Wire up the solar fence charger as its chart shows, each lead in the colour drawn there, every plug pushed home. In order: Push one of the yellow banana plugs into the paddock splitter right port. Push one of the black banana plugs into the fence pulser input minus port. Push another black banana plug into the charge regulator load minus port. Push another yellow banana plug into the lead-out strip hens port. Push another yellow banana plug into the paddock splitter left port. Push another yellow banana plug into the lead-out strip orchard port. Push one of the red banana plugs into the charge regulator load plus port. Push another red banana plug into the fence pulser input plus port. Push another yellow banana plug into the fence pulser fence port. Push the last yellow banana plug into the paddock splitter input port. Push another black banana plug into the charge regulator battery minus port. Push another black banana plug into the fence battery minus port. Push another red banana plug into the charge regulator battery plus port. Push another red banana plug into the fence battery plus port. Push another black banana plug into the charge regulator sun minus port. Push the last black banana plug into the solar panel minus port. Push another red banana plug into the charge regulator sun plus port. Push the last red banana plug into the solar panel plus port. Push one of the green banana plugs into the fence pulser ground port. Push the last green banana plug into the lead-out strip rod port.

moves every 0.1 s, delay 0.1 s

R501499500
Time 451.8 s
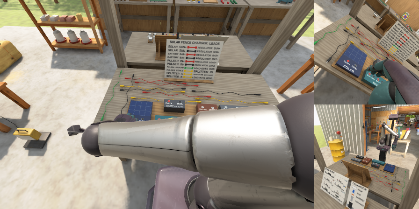C552 R464623314500600500514500599096t515488623i521606624m504606625r487607622l472604602e536527264 E507552

Rm500498500
Ri498500500m500481499r500489501l500498501
R501500499i496500500m500456485r500458494l502476507
Ri495500500m502446462r502437467l506446496
Rm502461457r503451448l507440468
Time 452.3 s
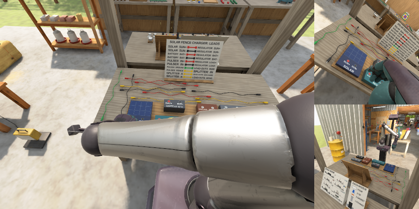C552 R464623314500600500514500599080t515488623i517606624m504560608r488560612l474575609e536527264 E507552

Ri498500500m502484471r502479458l505464455
Rl501490466
Rm500499494
Rm500500495r500500498l500502495
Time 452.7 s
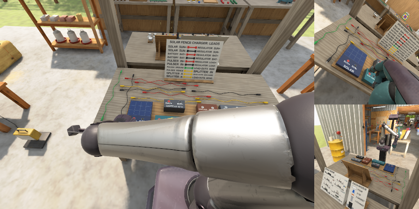C552 R464623314500600500514500599072t515488623i515605624m506544578r490539570l478538563e536527264 E507552

Rr500500498l500501497 B504504502
Rr500500498l501500498 B513513506
Rr500500498 B524523511
B531529514
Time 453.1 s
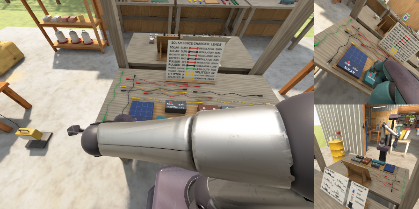C552 R464623314500600500514500599072t515488623i515606624m506544574r490539568l479539560e535527265 E507552

B530529514
Rr500501499 B523522511
B511511505
hold
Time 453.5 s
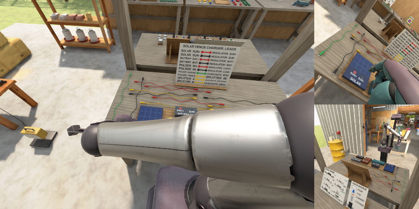C552 R465624313500600499514501599072t515488623i515606624m506544574r490540567l479539560e538526262 E507552

hold
hold
hold
hold
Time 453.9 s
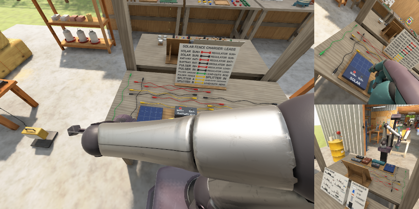C552 R464623314500600500514500599072t515488623i515606624m506544574r490540567l479539560e536527264 E507552

hold
hold
E499501
E490513
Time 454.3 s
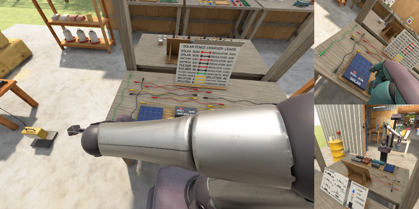C552 R464623314500600500514500599072t515488623i515606624m506544574r490540567l479539560e536527264 E507552

E477531
E468542
E473535
hold
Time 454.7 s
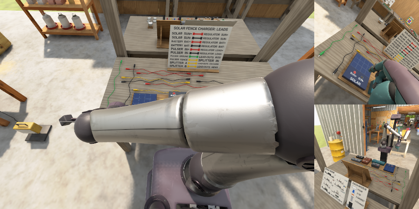C560 R456622312500600500503500600072t515488623i515606624m506544574r490540567l479539560e533525270 E501560

hold
hold
hold
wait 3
B504504500
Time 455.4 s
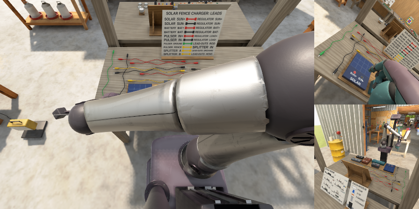C562 R454621312500600500501500600072t515488623i515606624m506544574r490540567l479539560e532524271 E500562

B512514500
B521526500
B530535500
B536542500
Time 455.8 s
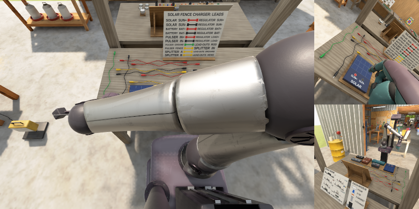C562 R454621312500600500501500600072t515488623i515606624m506544574r490540567l479539560e529524274 E500562

B538545500
B537544500
B534540500
B528533500
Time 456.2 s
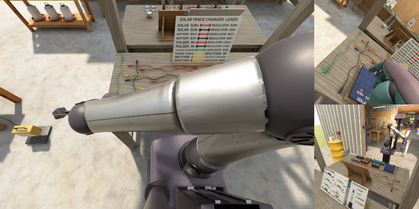C562 R454621312500600500501500600072t515488623i515606624m506544574r490540567l479539560e531524273 E500562

B520523500
B510512500
hold
hold
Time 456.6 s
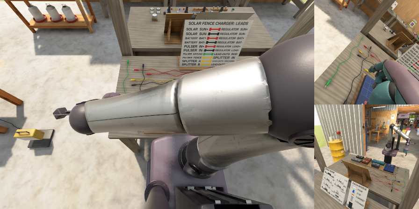C562 R455621311500600500501500600072t515488623i515606624m506544574r490540567l479539560e534524270 E500562

hold
hold
hold
hold
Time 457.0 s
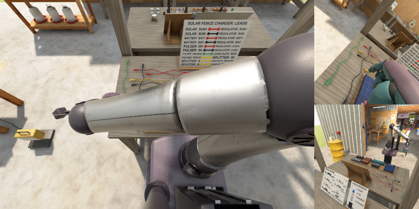C562 R454621312500600500501500600072t515488623i515606624m506544574r490540567l479539560e532524271 E500562

hold
R502500501t500501500i500499500
R503505506499498500500t500512502i500489502
R506512514497495500500t500514501i500487501
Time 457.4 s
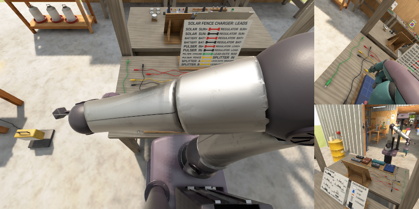C562 R454622313500600500501500600066t515492624i515601625m506544574r490540567l479539560e532524272 E500562

R511524528493490500500t500513499i500485496
R516533540489485499500t500510493i500488490
R518538545487480498500t500512485i500488483
R517536545487478498500t501510484i501490487
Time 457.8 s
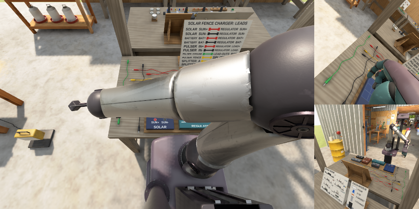C562 R459631323503599489485512598038t515510617i515581614m506544574r490540567l479539560e530525275 E500562

R515532540488477498500t501511489i501490493
R514529537489476497500t501509497i501497500
R513528534490474496500t500508498i501493498m500500499r500500498l500501499
R512528534491472496500t500503499i500496500m500499500r500500499l500501500
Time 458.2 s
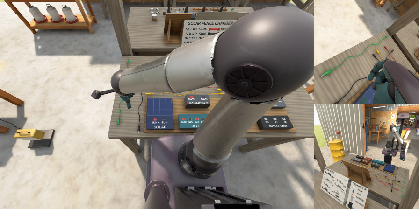C562 R463642336511596476460526588021t517522607i517572608m506544574r490540566l479539559e527527287 E500562

R513530535493468496500m500500501
R514532537496464497500i500499501m500500501l500500501
R516534538500461500500t500502500i500499500
R517536539503460505500t501509498i502490496m500500498r500500499l500500498
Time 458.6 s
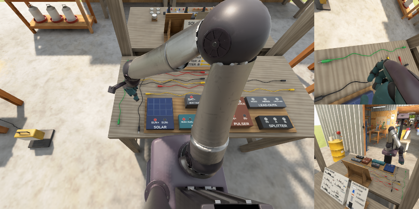C562 R468653348525594477430534563018t517523606i517569608m506543575r490540566l479540560e529534307 E500562

R519537540505461510500t500502500i500499500m500500499r500500501l500499500e549543566
R520538542506463514500i499502501r500500501e565555566
R522540546506466517500t500497501i499505502m500500501e579573564
R523541548506469518500e584590557
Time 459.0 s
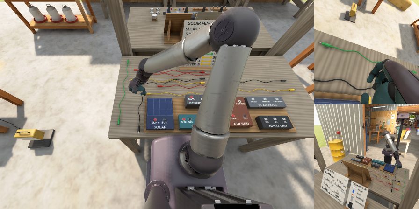C562 R474667363519598493406520528015t517526606i517568608m506543574r490540566l478539560e549551329 E500562

R522540548504474517500e577595544
R520537543503480514500e560590530
R516529533502486510500
R511520522501491506500
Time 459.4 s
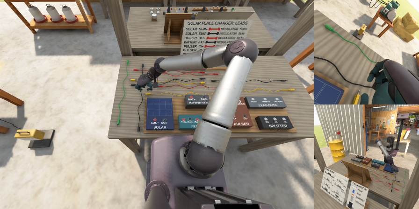C562 R480679378503600499400503503016t517525606i517568608m506543574r490540566l478539560e570581341 E500562

R506510511
hold
R501501500
hold
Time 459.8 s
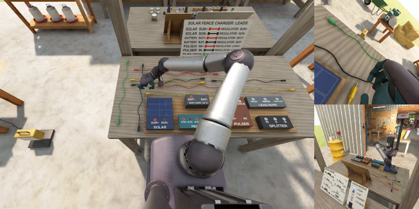C562 R482682381500600500400500499016t517525606i517568608m506543574r490540566l478539560e573587342 E500562

hold
hold
hold
R500499498
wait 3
R501502496t501505500i501495500
R502506493500501501500
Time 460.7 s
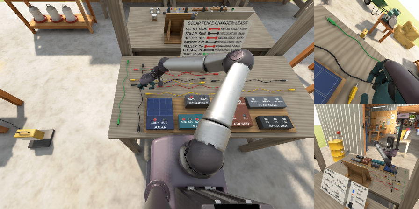C562 R482682381500600500400500499014t517526606i517567608m506543574r490540566l478539560e573587342 E500562

R503514488500502501500t500504500i500495500
R503521485500503501500i500495500
R502525486500503500500t500501500
R502526490t500502500
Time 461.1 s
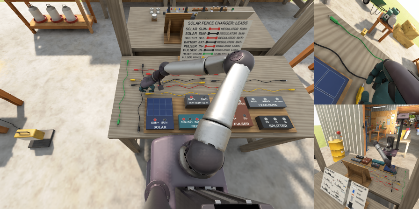C562 R482688377500600500400500501007t517531606i518561608m506543574r490540566l478539560e574588343 E500562

R501521494t500503500
R501515497t500501499i500497498
Rt500504498i501493497m500500498r500501498l501501498
R500503499t500500499i500498499m500501500r500501500l501501500
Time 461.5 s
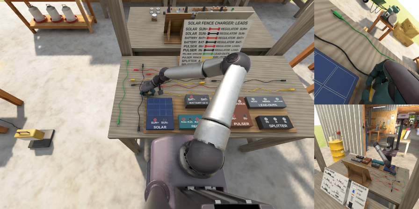C562 R483695376500600499400500502002t517534605i519558607m506543574r490540566l479539559e573591344 E500562

Rt501504499i501497499m500500499r500500498l500501499
Rt500500502i499504502m500500501r500500501l500500501
Rt500500501m500500501
Ri499503501r500500501
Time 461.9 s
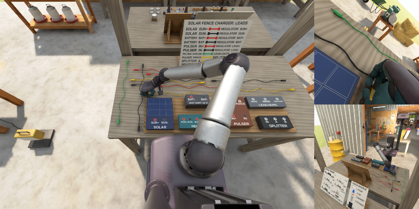C562 R482695376500600500400500502001t518535606i518559608m506543574r490540566l479539559e573592344 E500562

hold
R501501499
R501503499
R501504499
R500504499
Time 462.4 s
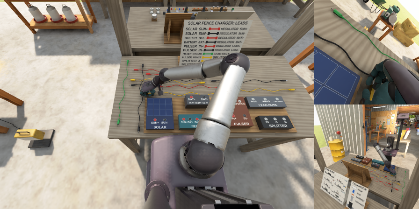C562 R483696376500600500400500502002t518535606i518559608m506544574r490540566l479539560e573592344 E500562

R500503499
R500503499
R501504500
R501504499
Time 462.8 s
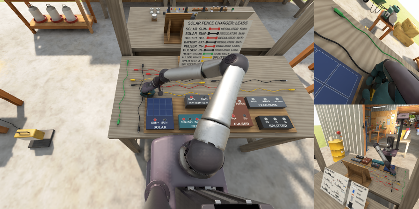C562 R482697376500600500400500502002t518535606i518559608m506544574r490540566l479539560e573593344 E500562

R501504499
R500504499
R500504499
R501505499
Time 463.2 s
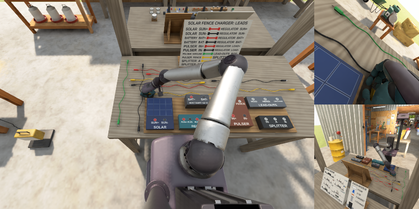C562 R482698376500600500400500502002t518535606i518559607m506544574r490540566l479539560e572594345 E500562

R501499499
Rt500499501i500501502
hold
Ri500501502
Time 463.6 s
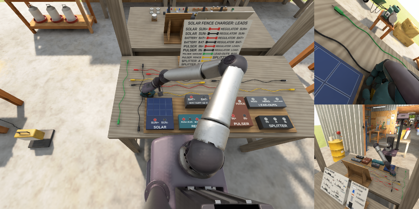C562 R482698376500600500400500502002t518534606i519559607m506544574r490540566l479539560e572594345 E500562

hold
Ri499502501
hold
R501499498
R501498500501501500500
R501498504
R500498508
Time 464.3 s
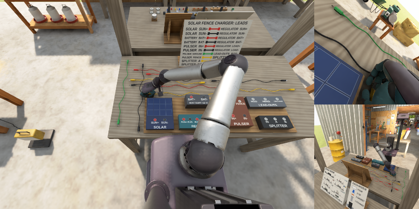C562 R483698376500600500400500503004t518534607i518561609m506544574r490540566l479539560e573593344 E500562

R500498511i500499500
R500499512i500499499
R501499512
R501499510
